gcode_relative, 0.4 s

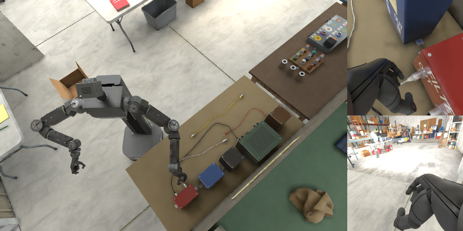R 502 -199 219, 51 50 -70, 70 -71 0, 20, tips 13 17 90, 14 62 92, 5 37 62, -8 33 56, -18 33 50. L 566 515 64, 70 -17 -69, 48 -61 63, 19, tips 13 -17 90, 14 -61 92, 6 -36 62, -8 -33 55, -18 -32 49. Base. Camera 740 626 1674, -41 -10 -91, -2 99 -10

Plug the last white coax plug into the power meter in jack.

T1 G91 G1 X0.0 Y0.0 Z0.0 A0.0 B0.0 C0.0 S19.7
T2 G91 G1 X-17.4 Y-49.3 Z16.4 A6.9 B-2.8 C-12.0 S19.3
